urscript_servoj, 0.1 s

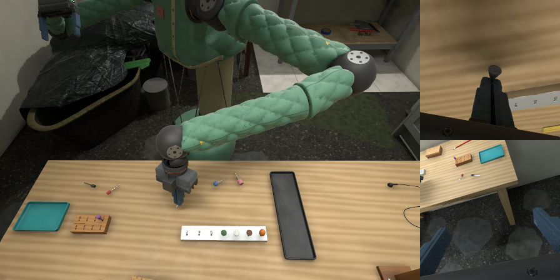R joints 64 37 -42 139 -112 88 43, 583 -24 1128, 47 57 -67, 71 -70 -10, 110. L joints 40 89 -50 117 68 -75 51, 621 618 846, 23 19 -95, -34 94 10, 2. Torso joints 593. Camera 741 901 1473, -43 -47 -77, -72 69 -2
servoj([1.1153, 0.6453, -0.7282, 2.4231, -1.9601, 1.5422, 0.7503]) # right
rq_move(0) # right
servoj([0.6922, 1.5465, -0.8660, 2.0507, 1.1786, -1.3115, 0.8972]) # left
rq_move(251) # left
set_torso([0.593])

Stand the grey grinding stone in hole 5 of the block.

servoj([0.6883, 1.5589, -0.8684, 2.0822, 1.0541, -1.3383, 0.6347]) # left
rq_move(255) # left
